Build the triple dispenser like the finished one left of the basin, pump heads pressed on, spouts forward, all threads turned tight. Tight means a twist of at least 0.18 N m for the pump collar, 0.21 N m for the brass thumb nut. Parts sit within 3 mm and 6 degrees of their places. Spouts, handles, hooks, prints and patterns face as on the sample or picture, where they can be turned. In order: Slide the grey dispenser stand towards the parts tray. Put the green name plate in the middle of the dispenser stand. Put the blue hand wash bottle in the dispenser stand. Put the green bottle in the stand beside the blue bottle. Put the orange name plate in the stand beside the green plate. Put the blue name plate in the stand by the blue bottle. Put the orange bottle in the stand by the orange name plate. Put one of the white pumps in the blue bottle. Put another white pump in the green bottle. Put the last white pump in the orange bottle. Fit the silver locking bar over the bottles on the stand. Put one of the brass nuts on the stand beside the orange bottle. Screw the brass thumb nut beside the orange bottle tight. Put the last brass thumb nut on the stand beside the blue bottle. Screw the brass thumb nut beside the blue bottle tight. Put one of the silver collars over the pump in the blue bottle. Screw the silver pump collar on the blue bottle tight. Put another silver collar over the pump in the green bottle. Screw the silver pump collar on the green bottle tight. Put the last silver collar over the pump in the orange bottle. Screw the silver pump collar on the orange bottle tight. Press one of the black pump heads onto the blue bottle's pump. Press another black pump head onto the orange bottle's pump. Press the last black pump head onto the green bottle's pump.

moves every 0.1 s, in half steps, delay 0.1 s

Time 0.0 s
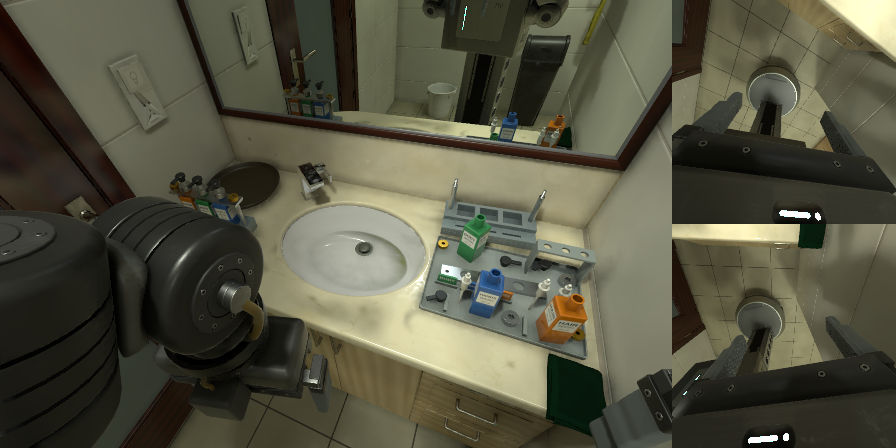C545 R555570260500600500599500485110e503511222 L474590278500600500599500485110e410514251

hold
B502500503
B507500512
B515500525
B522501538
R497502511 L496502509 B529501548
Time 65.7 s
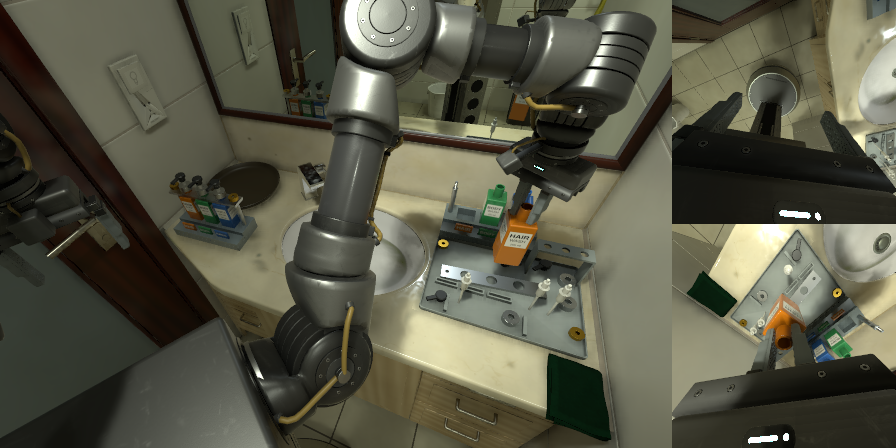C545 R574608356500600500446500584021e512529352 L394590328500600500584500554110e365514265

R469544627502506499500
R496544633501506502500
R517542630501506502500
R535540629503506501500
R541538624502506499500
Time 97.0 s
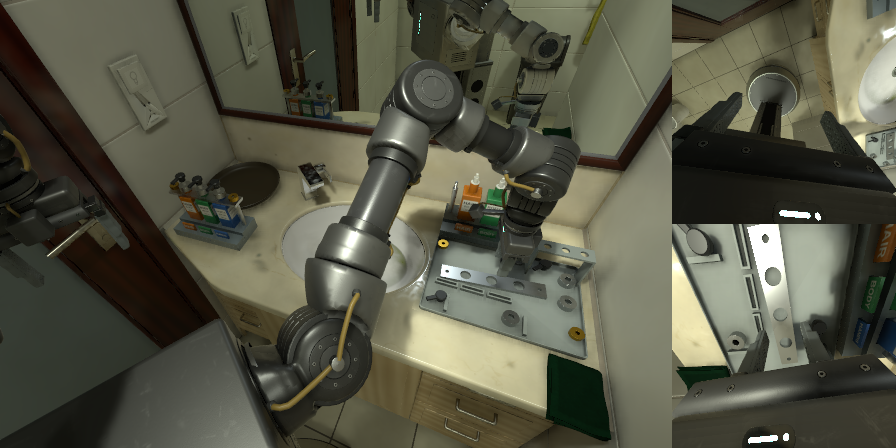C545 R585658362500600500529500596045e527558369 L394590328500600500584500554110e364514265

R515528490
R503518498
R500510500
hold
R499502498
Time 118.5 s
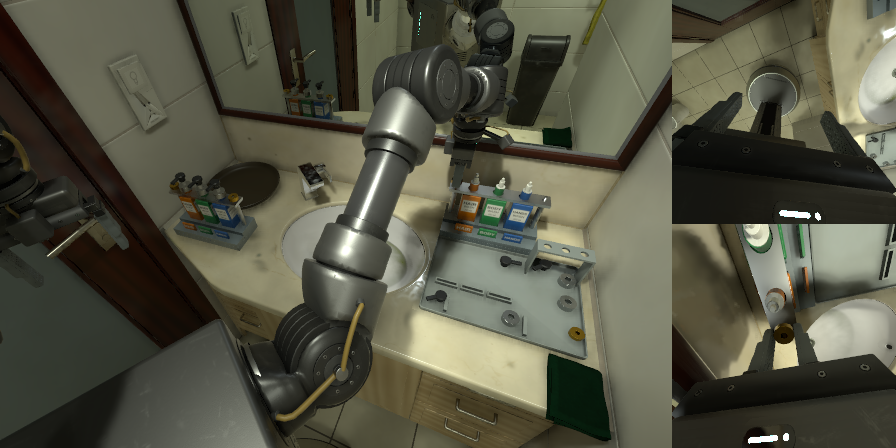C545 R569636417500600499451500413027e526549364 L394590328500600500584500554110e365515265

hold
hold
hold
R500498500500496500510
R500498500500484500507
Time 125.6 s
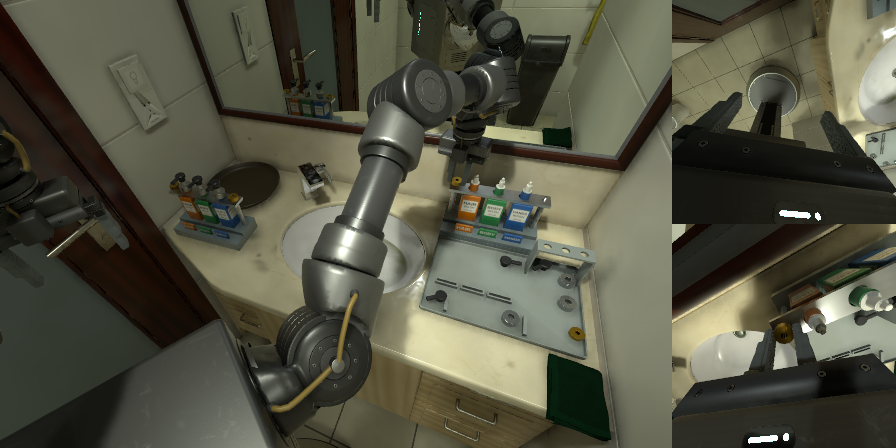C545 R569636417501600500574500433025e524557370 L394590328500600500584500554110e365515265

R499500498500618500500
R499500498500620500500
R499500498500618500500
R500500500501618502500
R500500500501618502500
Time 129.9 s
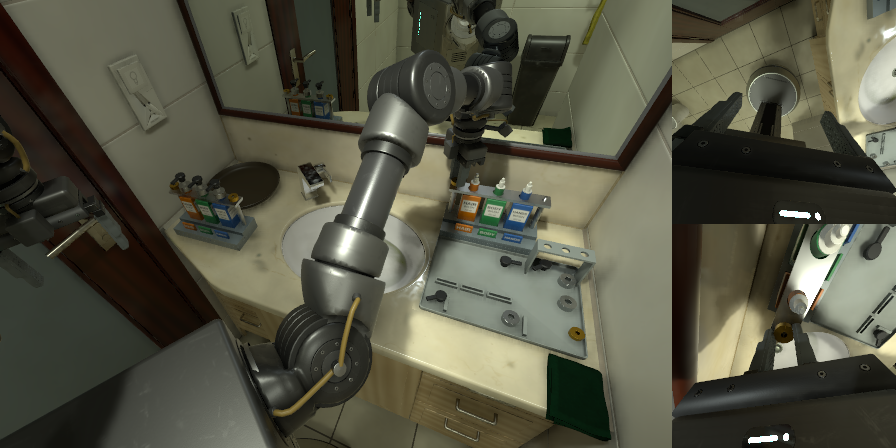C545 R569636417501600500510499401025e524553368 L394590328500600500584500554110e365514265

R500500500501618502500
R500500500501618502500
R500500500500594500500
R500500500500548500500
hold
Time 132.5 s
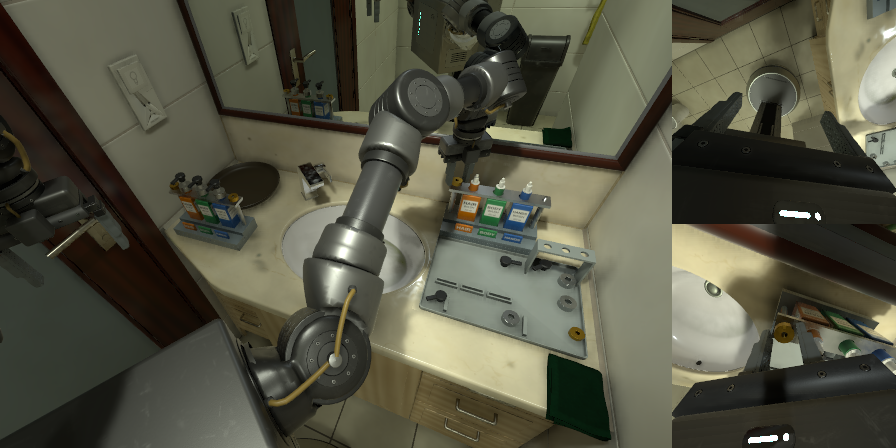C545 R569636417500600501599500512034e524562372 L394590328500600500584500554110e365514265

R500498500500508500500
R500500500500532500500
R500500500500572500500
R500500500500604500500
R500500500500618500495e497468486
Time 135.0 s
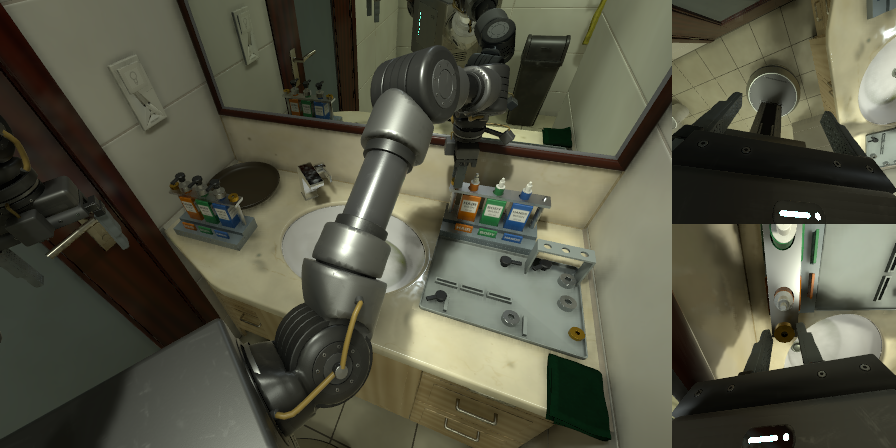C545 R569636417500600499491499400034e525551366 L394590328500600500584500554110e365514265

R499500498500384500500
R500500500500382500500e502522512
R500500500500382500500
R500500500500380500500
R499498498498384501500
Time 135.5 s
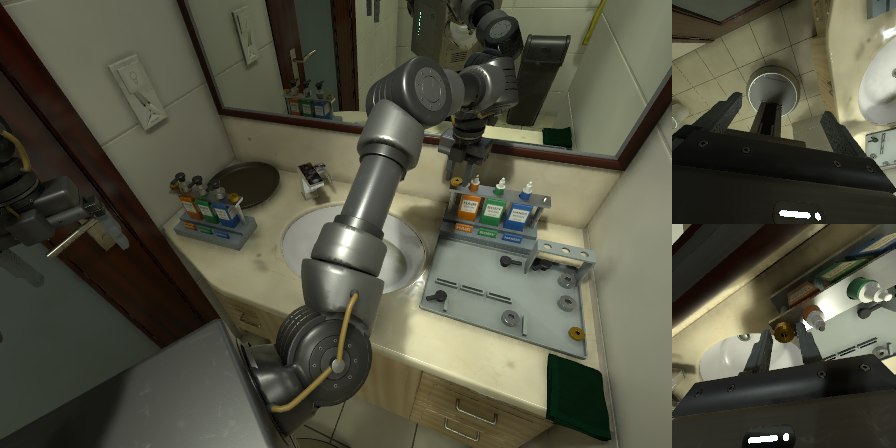C545 R569636417501600500582500442034e523557370 L394590328500600500584500554110e365514265

R500500500498392501500
R500500500500428500500
hold
R497498499
R499498498500500500500
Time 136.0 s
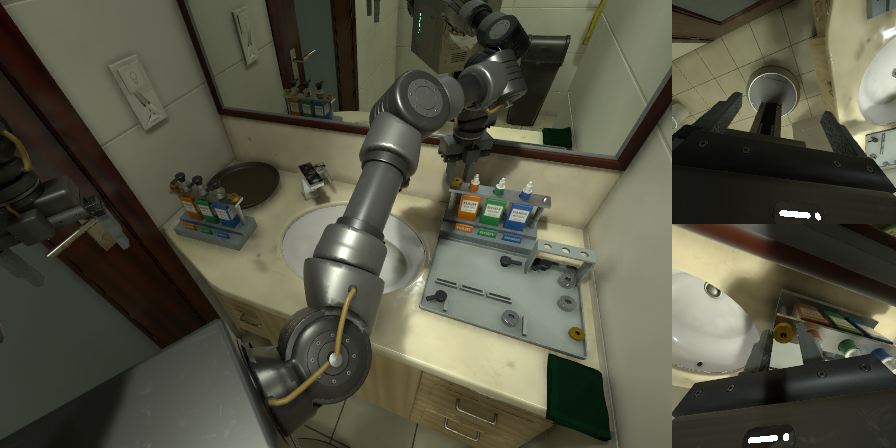C545 R569636417501600501599499512034e524562373 L394590328500600500584500554110e365514265

hold
R500500500
R500500500500504500487
R500500500500506500500
R499500498500532500500e502484495
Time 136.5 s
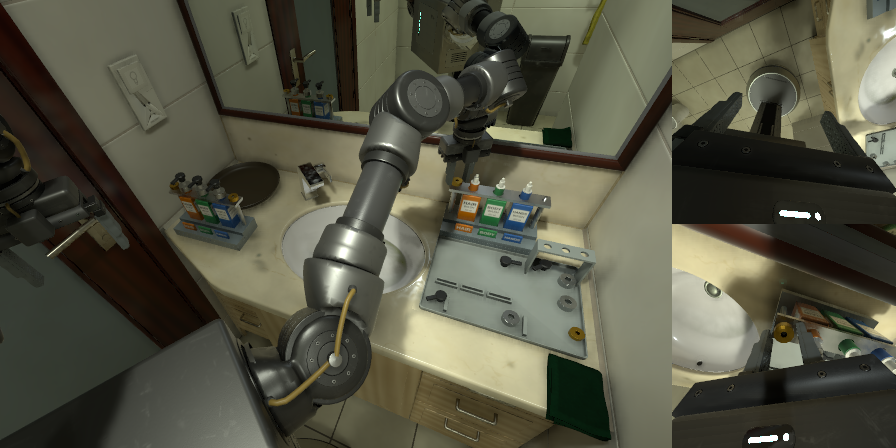C545 R569636417500600500599499511033e524562373 L394590328500600500584500554110e365514265

R499500498500574500500
R500500500500606500500
R500500500500618500495
R499500498501618502500
R499500498501618502500
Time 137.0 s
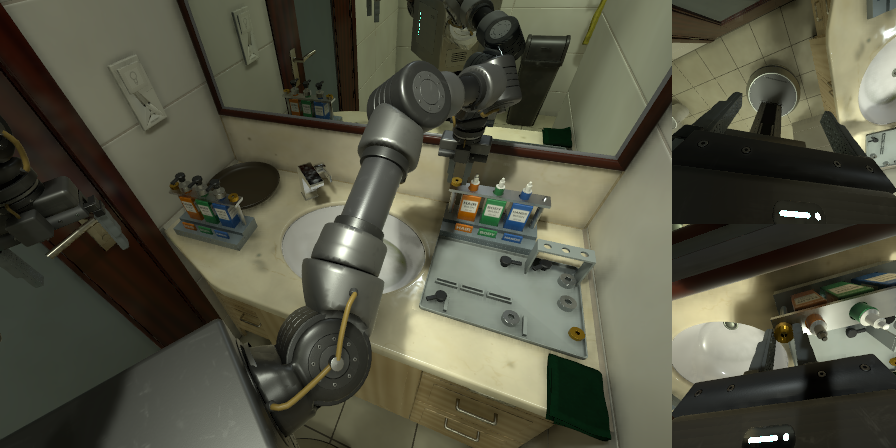C545 R569636417501600500586499449025e524558370 L394590328500600500584500554110e365514265

R499500498500618500500
R499500498500618500500e505472481
R499500498500618500500
R500500500501618502500
R500500500501620502500
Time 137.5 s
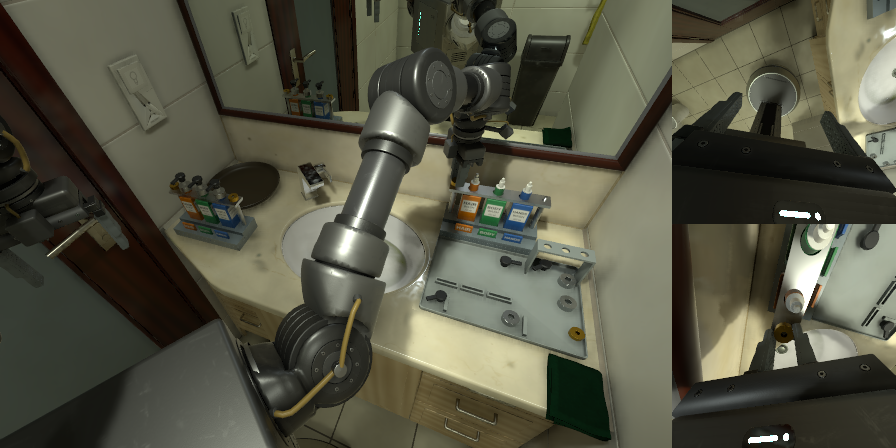C545 R569636417501600499500499400025e524551366 L394590328500600500584500554110e365514265

R500500500500620500500
R500500500500592500500
R500500500500548500500
hold
hold
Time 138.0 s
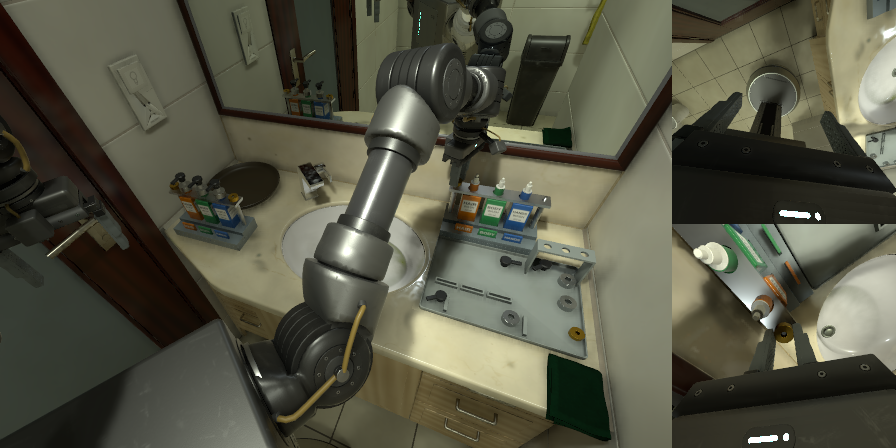C545 R569636417500600499426500433025e526548363 L394590328500600500584500554110e365514265

hold
R500500500500496500510
R500500500500486500509
R500500500500448500500
R500498500500408500500
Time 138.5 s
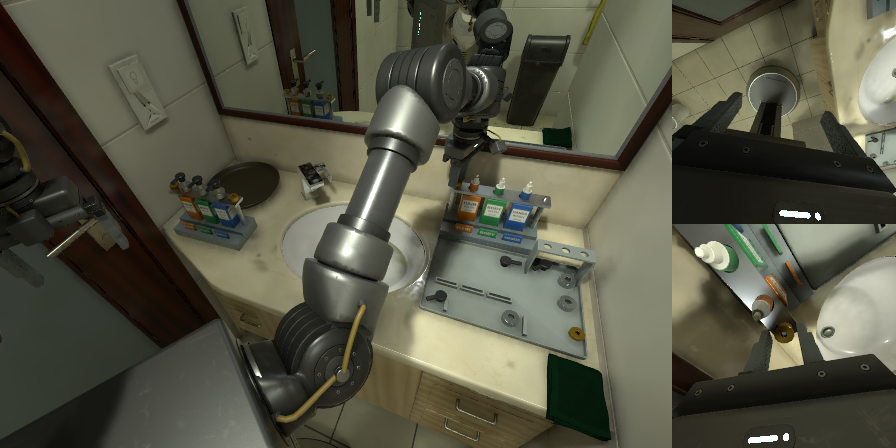C545 R569636417500600499431499428035e526548363 L394590328500600500584500554110e365514265

R500498500500386500500
R499498498500380500500e493512513
R499500498501382502500
R500498500501382502500
R500500500500380500500
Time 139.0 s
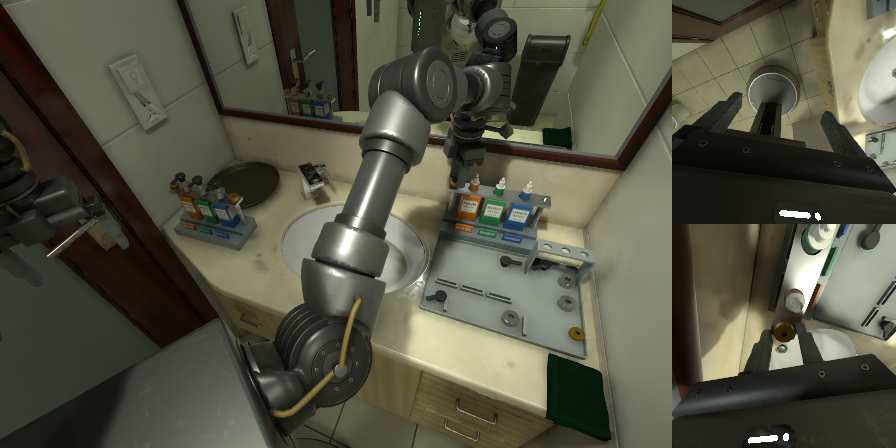C545 R569636417500600500522500402034e524552367 L394590328500600500584500554110e365514265

R500500500500380500500
R500500500500384500500
R499500498500384500500
R499500498500382500500e501524511
R499500498500390500500
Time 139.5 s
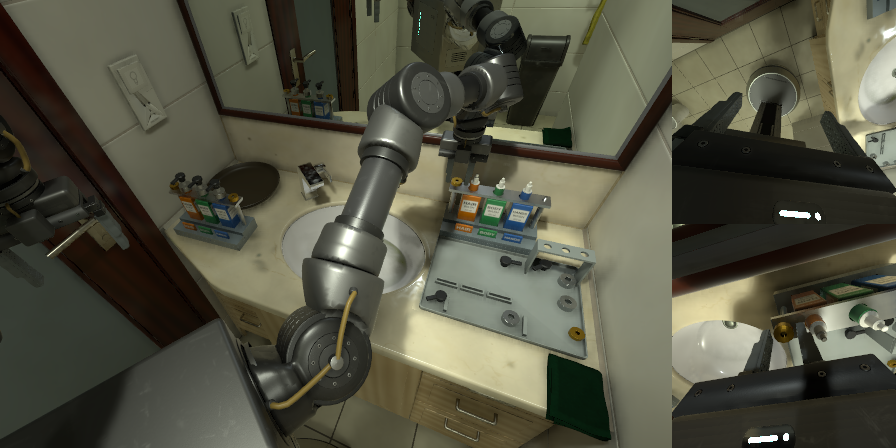C545 R569636417501600500595500470034e524559371 L394590328500600500584500554110e364514265

R498500501500428500500
hold
hold
R499498498500500500500
hold
R500498500
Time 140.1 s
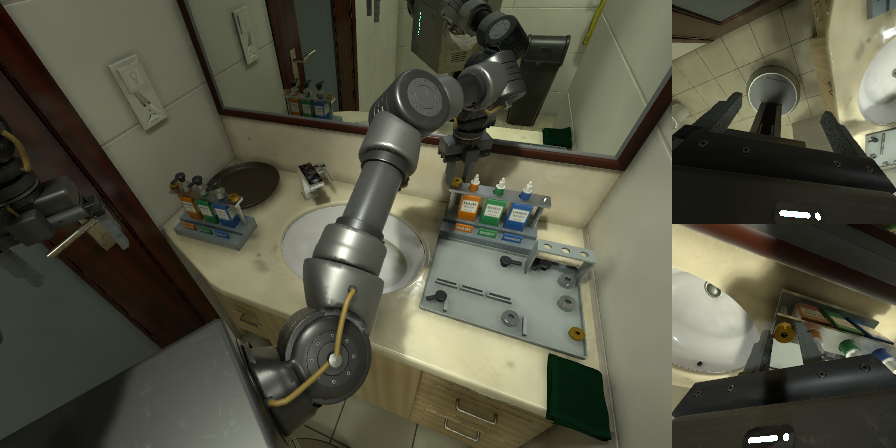C545 R569636417500600501599500512034e524562372 L394590328500600500584500554110e365514265

hold
hold
R500500500500504500487
R500500500500516500500
R500500500500552500500
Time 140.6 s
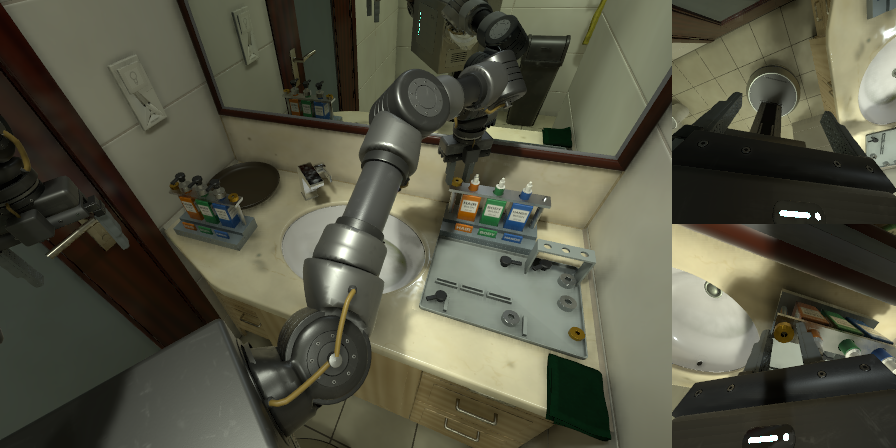C545 R569636417500600500599500511032e524562372 L394590328500600500584500554110e365514265

R500500500500592500500
R500500500500612500500
R500500500500618500495e498466483
R500500500500618500500
R500500500500620500500
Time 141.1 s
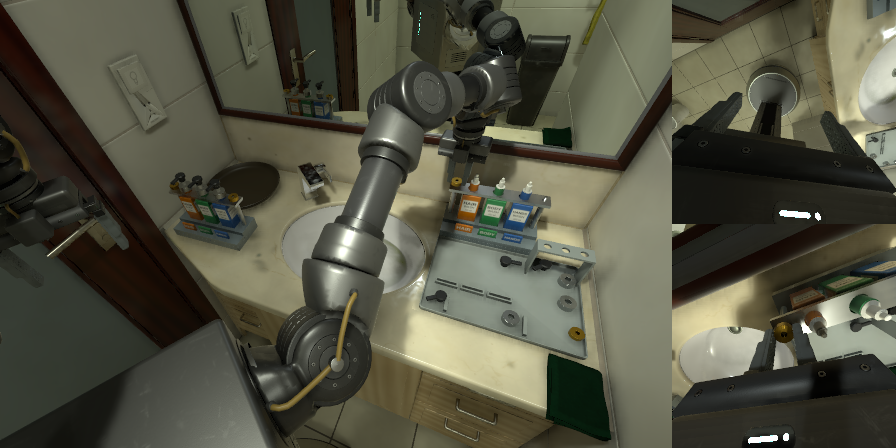C545 R569636417501600500581499441025e524557370 L394590328500600500584500554110e365514265

R500500500501618502500
R500500500501618502500
R500500500500620500500
R500500500500618500500
R500500500502620499500
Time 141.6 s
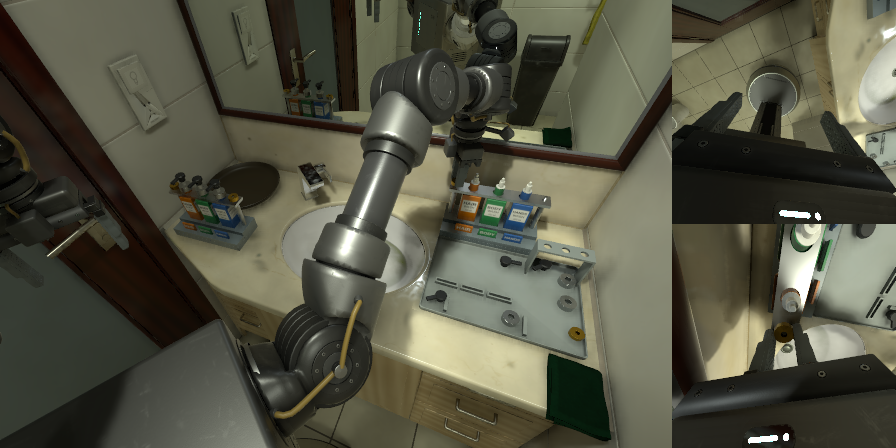C545 R569636417500600499490499401025e525551366 L394590328500600500584500554110e365514265

R500500500502612499500
R500500500500572500500
hold
hold
hold
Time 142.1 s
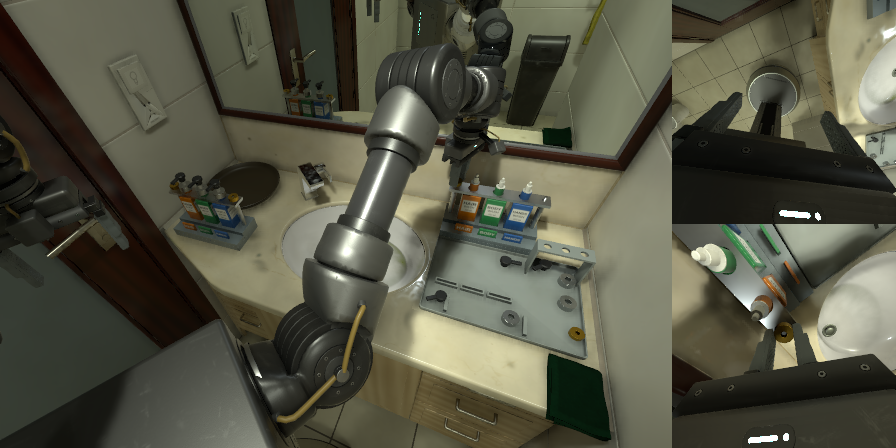C545 R569636417500600499425500434025e526548363 L394590328500600500584500554110e365514265

R500498500500496500510
R500498500500484500509
R500498500500448500500
R499500498500408500500e495506507
R500500500500386500500
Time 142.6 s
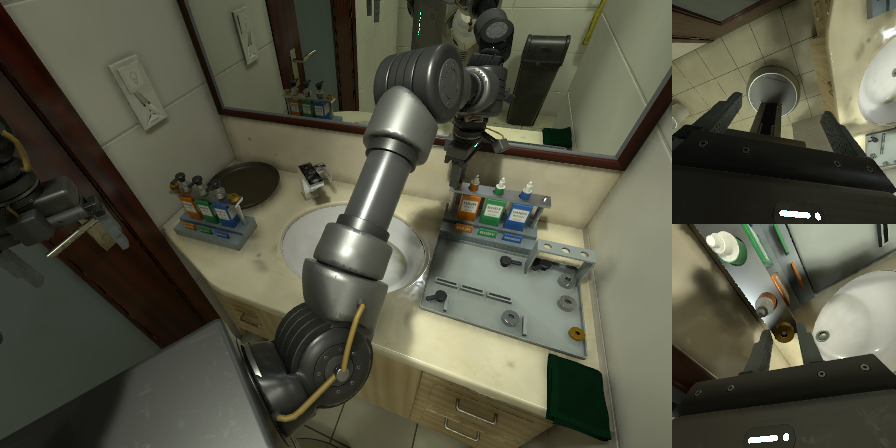C545 R569636417500600499443500418034e526549364 L394590328500600500584500554110e365514265

R500498500500382500500
R500498500500380500500
R499500498500382500500
R499502498500382500500
R500500500498382501500
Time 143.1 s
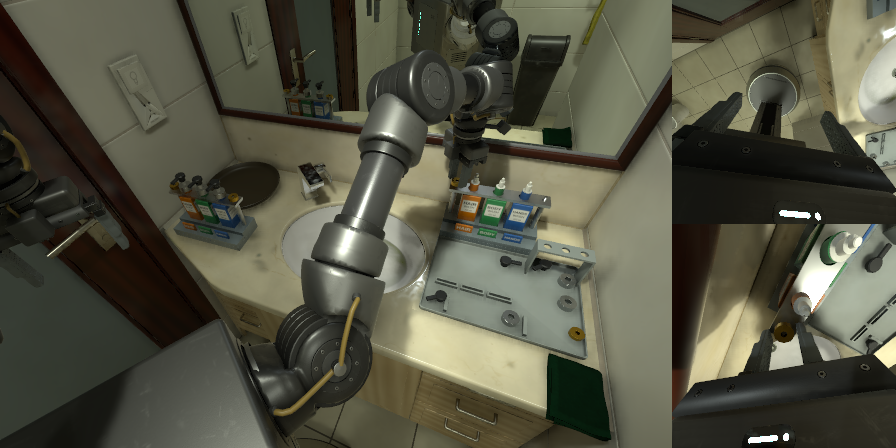C545 R569636417501600500542500409034e524553368 L394590328500600500584500554110e365514265

R500500500498382501500
R500500500500382500500e504522511
R499500498500382500500
R499498498500390500500
R499498498500428500500
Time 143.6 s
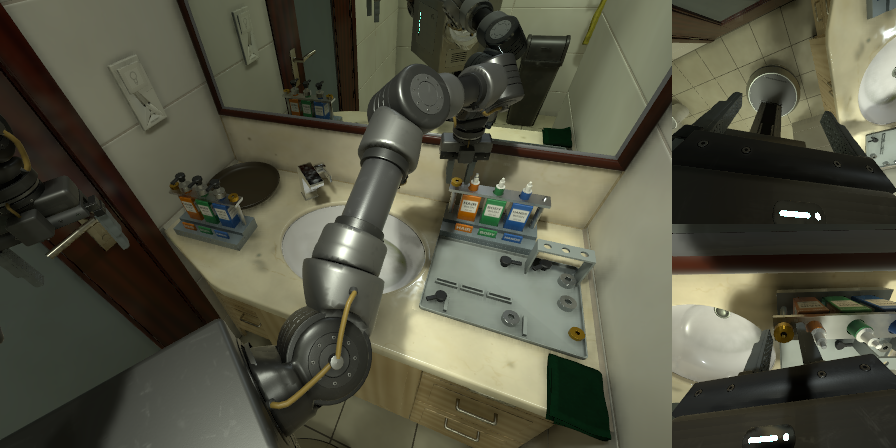C545 R569636417501600500599499490034e524560371 L394590328500600500584500554110e365514265

hold
R500500500
hold
R500498500500500500500
hold
R500500500
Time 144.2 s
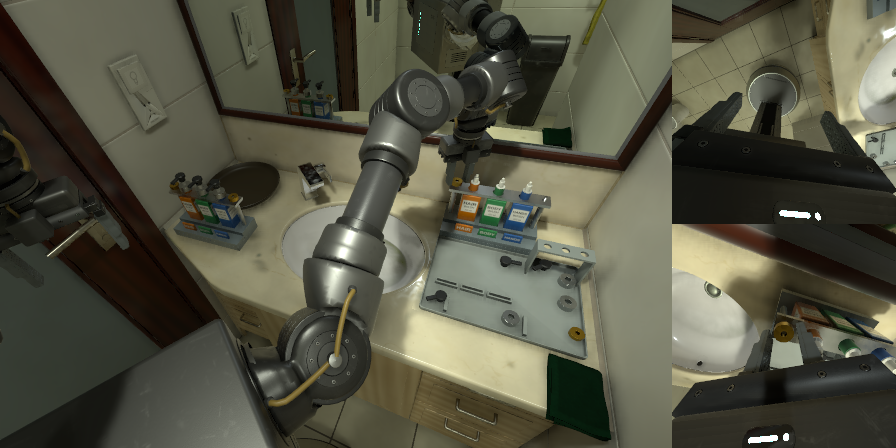C545 R569636417500600501599500512034e524562372 L394590328500600500584500554110e365514265

R499500498500502500487
R499500498500506500500
R498498501500532500500
R500500500500574500500
R500500500500606500500
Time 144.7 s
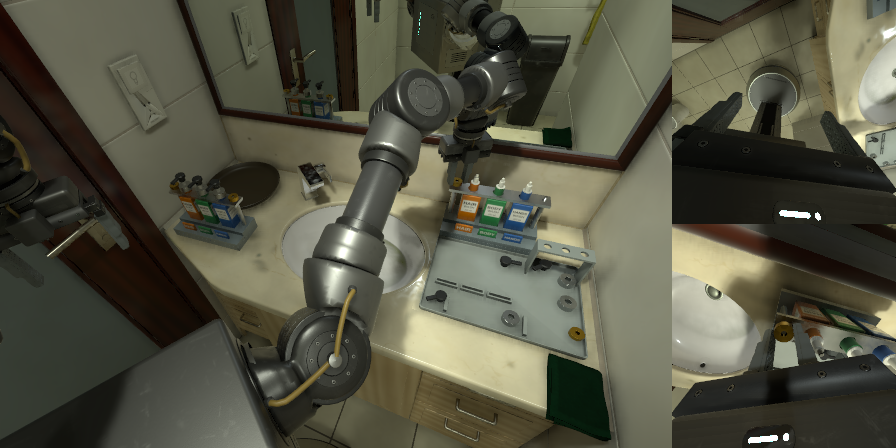C545 R569636417500600500600500504026e524562372 L394590328500600500584500554110e365514265

R500500500500616500500e498468485
R500500500500620500495
R500500500500620500500
R500500500500618500500
R500500500500616500500
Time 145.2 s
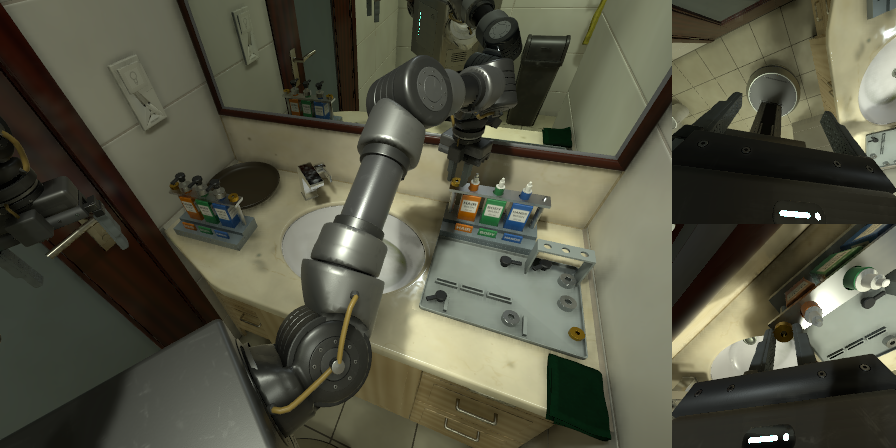C545 R569636417501600500558499419025e524555369 L394590328500600500584500554110e365514265

R500500500500618500500
R500500500500620500500
R500500500502620499500
R500500500502618499500
R500500500500592500500e512482480
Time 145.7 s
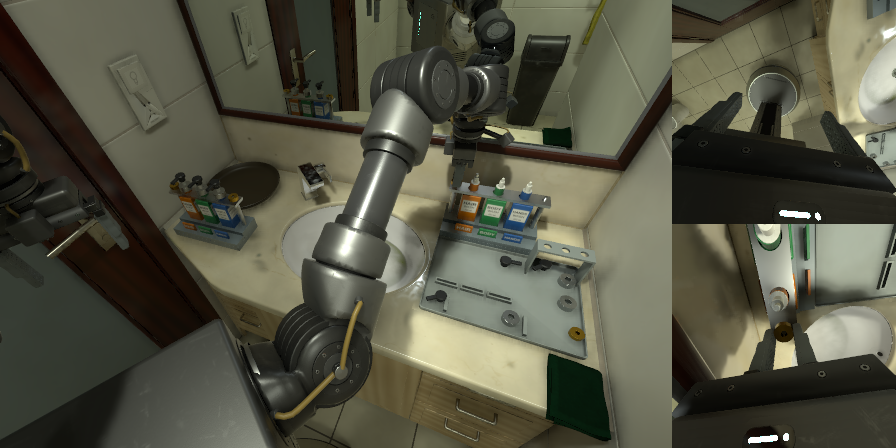C545 R569636417500600499459499409025e525550365 L394590328500600500584500554110e365514265

R499500498501548502500
hold
hold
hold
R501500497500496500510
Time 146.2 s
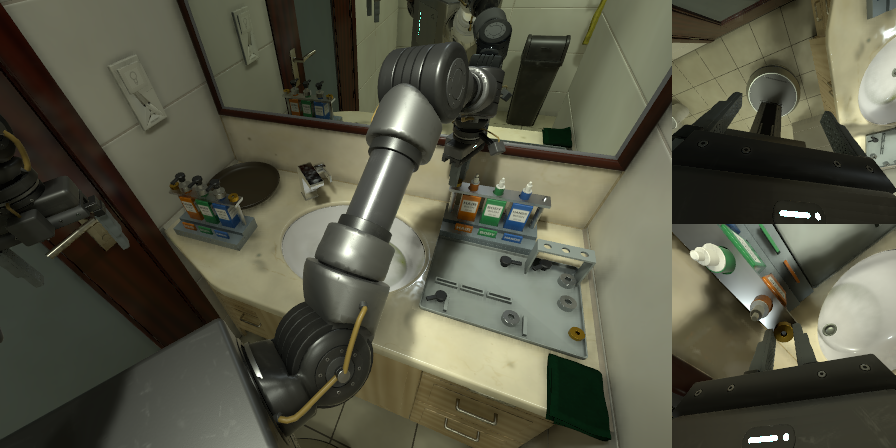C545 R569636417500600500425500434025e527547362 L394590328500600500584500554110e365514265

R502500499500484500509
R502498499500446500500
R500498500500408500500
R498498501500388500500
R498500501500382500500
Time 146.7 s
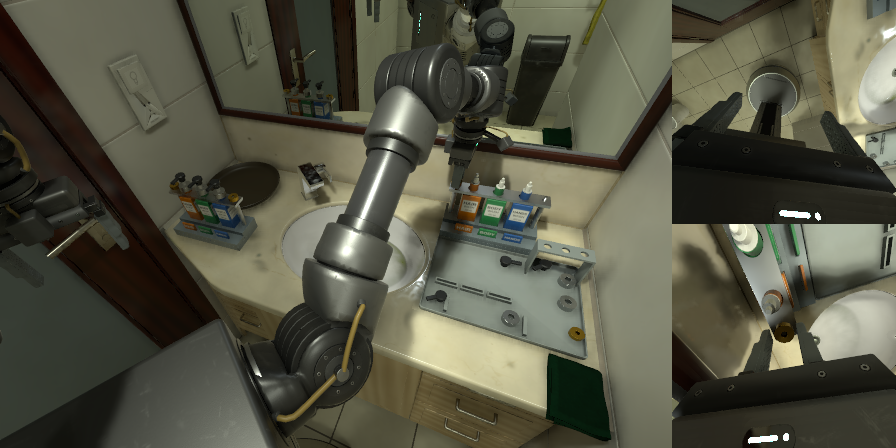C545 R569636417500600500460500408034e526549364 L394590328500600500584500554110e365514265

R500500500500380500500
R501500497500380500500
R499500498500380500500
R500498500500382500500
R500500500500384500500
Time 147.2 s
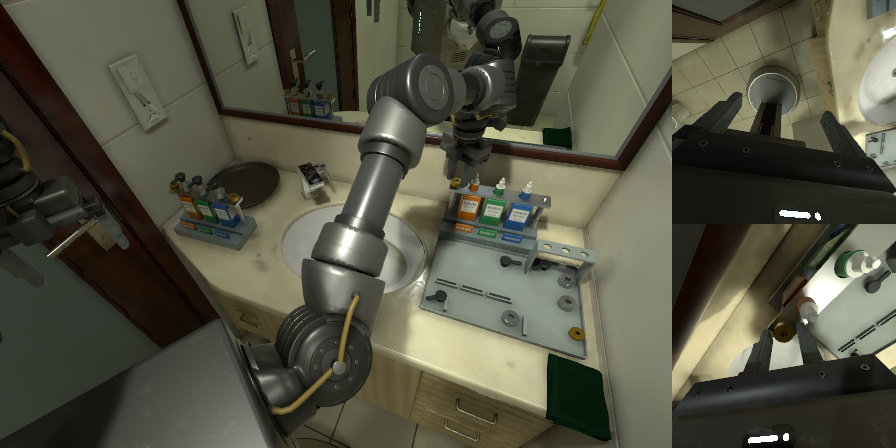C545 R569636417500600500560500420034e524555369 L394590328500600500584500554110e365514265

R500500500500384500500e504524511
R498500501500382500500
R497498499500388500500
R499500498500428500500
R499500498500472500500
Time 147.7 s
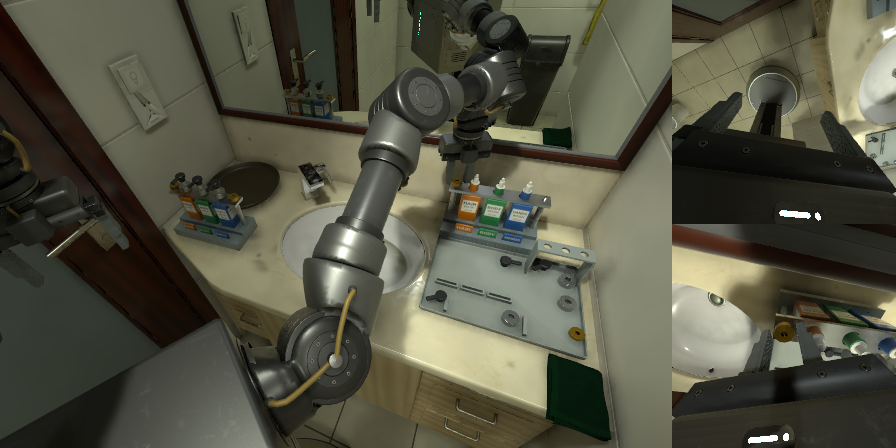C545 R569636417500600501600500506034e524561372 L394590328500600500584500554110e365514265

hold
hold
hold
R500500500500504500484
R501500502500514500500
R500500500500552500500
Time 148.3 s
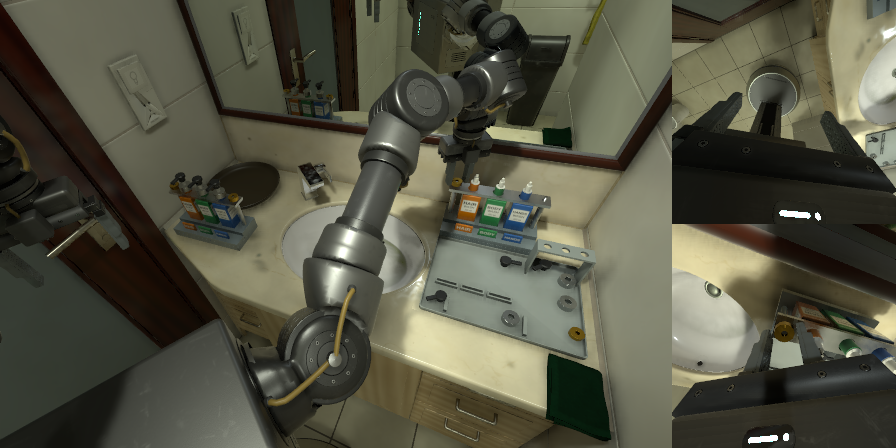C545 R569636417500600501599500511033e524562373 L394590328500600500584500554110e365514265

R500498500500592500500e498474488
R500498500500614500500
R500500500500620500492
R500500500500618500500
R500500500500618500500
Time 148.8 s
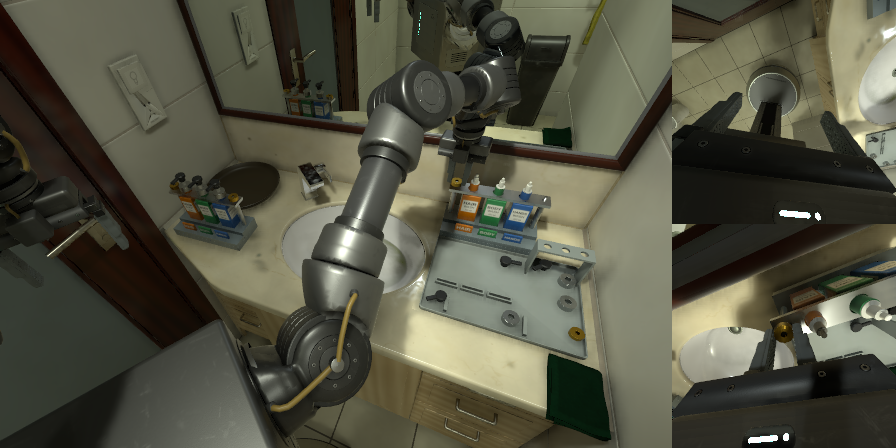C545 R569636417501600500581499441025e524557370 L394590328500600500584500554110e365515265

R500500500500618500500
R500500500501618502500
R500500500501620502500e509472479
R500500500500620500500
R500500500500616500500
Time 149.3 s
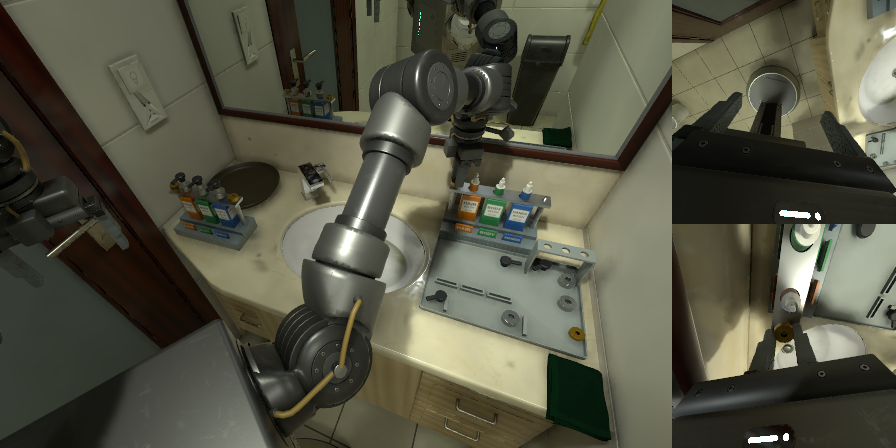C545 R569636417500600500489500401025e525551366 L394590328500600500584500554110e365514265

R500500500500610500500
R500500500500572500500
hold
hold
R500498500500500500500
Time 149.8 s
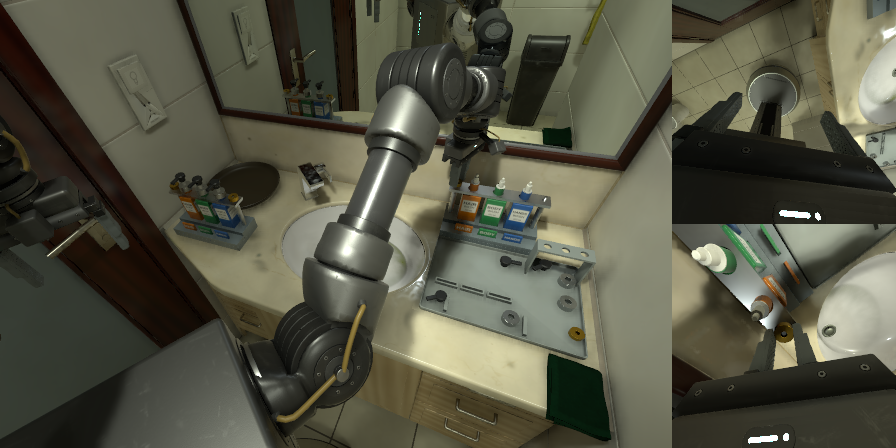C545 R569636417500600499426499433025e526548363 L394590328500600500584500554110e364514265

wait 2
R500498500502496499510
R500498500502486499509
R500498500500450500500
R500498500500412500500
R500500500500390500500
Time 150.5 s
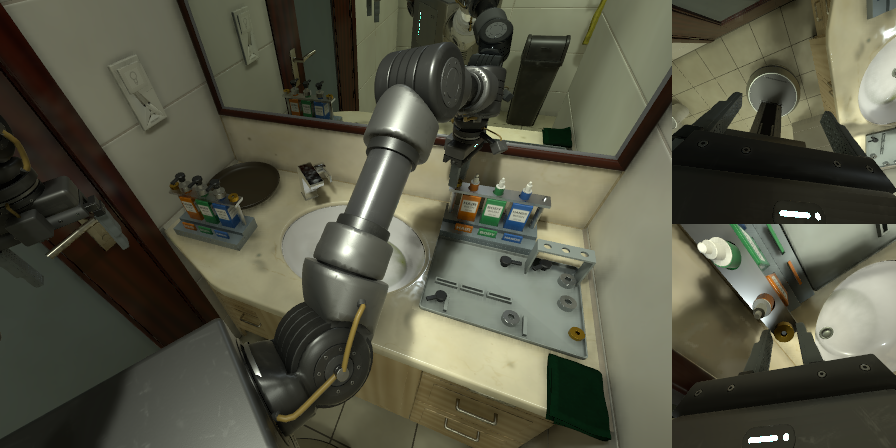C545 R569636417500600500435500424034e526548364 L394590328500600500584500554110e364514265

R500500500500384500500e493516513
R499500498500384500500
R499500498500386500500
R499500498500388500500
R500500500498388501500
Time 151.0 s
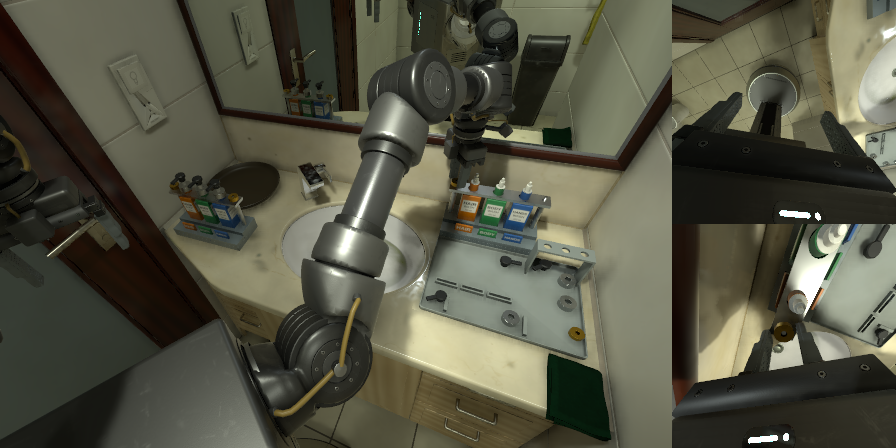C545 R569636417501600500529500404034e524553368 L394590328500600500584500554110e365514265

R500500500498386501500
R500500500500392500500e503520510
R499500498500432500500
R499498498500472500500
hold
